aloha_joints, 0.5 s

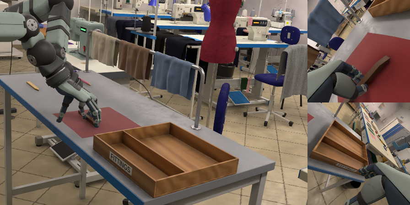R joints 150 67 40 122 61 7 -41, 470 -324 973, 0 0 -100, 100 0 0, 81, tips 13 -10 103, 18 89 104, 3 90 105, -11 90 102. L joints 120 -4 48 113 68 10 52, 459 78 840, -1 -1 -100, -86 -51 1, 10, tips 12 -29 104, 18 -50 105, 3 -51 105, -11 -51 102. Torso joints 680. Base. Camera 584 -1333 1354, 8 95 -30, 99 -5 9
[2.096, -0.075, 0.833, 1.978, 1.179, 0.182, 0.906, 0.12, 0.012, -0.029, 0.104, 0.018, -0.050, 0.105, 0.003, -0.051, 0.105, -0.011, -0.051, 0.102, 2.620, 1.167, 0.697, 2.126, 1.062, 0.119, -0.712, 1.00, 0.013, -0.010, 0.103, 0.018, 0.089, 0.104, 0.003, 0.090, 0.105, -0.011, 0.090, 0.102, 0.680, 0.000, 0.000, 0.000]

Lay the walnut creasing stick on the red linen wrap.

[2.074, -0.087, 0.822, 1.949, 1.180, 0.178, 0.915, 0.00, 0.012, -0.038, 0.101, 0.018, -0.044, 0.103, 0.003, -0.049, 0.105, -0.010, -0.049, 0.102, 2.620, 1.167, 0.697, 2.126, 1.062, 0.119, -0.711, 1.00, 0.013, -0.010, 0.103, 0.018, 0.089, 0.104, 0.003, 0.090, 0.105, -0.011, 0.090, 0.102, 0.680, 0.000, 0.000, 0.000]
